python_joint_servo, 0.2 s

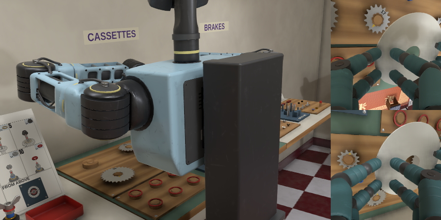R joints 110 92 -105 129 111 -82 -60, 356 -267 170, -3 38 -92, -11 92 38, 11, tips 18 -13 131, 19 13 131, -19 13 131, -19 -14 131. L joints 98 6 -92 107 -91 66 20, 343 -152 168, 5 -37 -93, 11 -92 38, 10, tips 19 13 131, 19 -14 131, -19 -14 131, -19 13 131. Torso joints 721. Base. Camera -448 628 530, 66 -70 -27, -74 -68 -4
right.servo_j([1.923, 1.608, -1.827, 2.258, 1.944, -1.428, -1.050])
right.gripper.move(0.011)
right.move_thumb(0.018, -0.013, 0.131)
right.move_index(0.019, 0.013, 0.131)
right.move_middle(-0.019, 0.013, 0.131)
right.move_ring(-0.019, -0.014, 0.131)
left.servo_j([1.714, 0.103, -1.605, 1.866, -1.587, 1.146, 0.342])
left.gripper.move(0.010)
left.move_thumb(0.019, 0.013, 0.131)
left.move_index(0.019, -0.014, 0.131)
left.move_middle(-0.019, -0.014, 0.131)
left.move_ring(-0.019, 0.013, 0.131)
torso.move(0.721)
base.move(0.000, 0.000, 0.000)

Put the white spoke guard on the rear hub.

right.servo_j([1.945, 1.896, -1.752, 2.372, 1.969, -1.587, -1.108])
right.gripper.move(0.000)
right.move_thumb(0.018, -0.009, 0.129)
right.move_ring(-0.019, -0.004, 0.127)
left.servo_j([1.737, -0.059, -1.567, 1.821, -1.583, 1.150, 0.407])
left.gripper.move(0.000)
left.move_thumb(0.019, 0.012, 0.131)
left.move_index(0.019, -0.007, 0.129)
left.move_middle(-0.019, -0.004, 0.127)
left.move_ring(-0.019, 0.014, 0.131)
